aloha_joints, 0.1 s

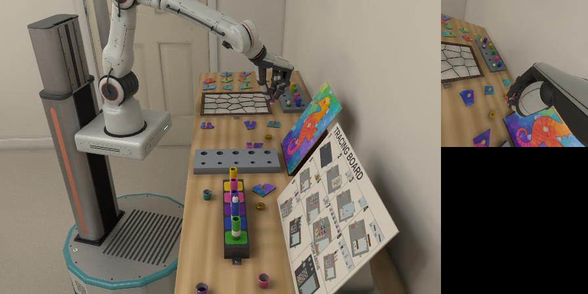R joints 4 9 103 29 61 -99, 627 102 181, 6 6 -100, 58 81 9, 5, tips 21 52 176, 34 77 178, 8 80 177, -14 61 79, -31 59 72. Torso joints 435. Base. Camera 833 -1225 766, -25 82 -52, 96 28 -2
[0.072, 0.164, 1.792, 0.508, 1.067, -1.724, 0.04, 0.021, 0.052, 0.176, 0.034, 0.077, 0.178, 0.008, 0.080, 0.177, -0.014, 0.061, 0.079, -0.031, 0.059, 0.072, 0.435, 0.000, 0.000, 0.000]

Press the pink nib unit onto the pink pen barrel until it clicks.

[0.172, 0.131, 1.836, 0.519, 1.045, -1.718, 0.00, 0.023, 0.061, 0.174, 0.032, 0.072, 0.176, 0.009, 0.077, 0.176, -0.014, 0.062, 0.079, -0.031, 0.059, 0.072, 0.435, 0.000, 0.000, 0.000]
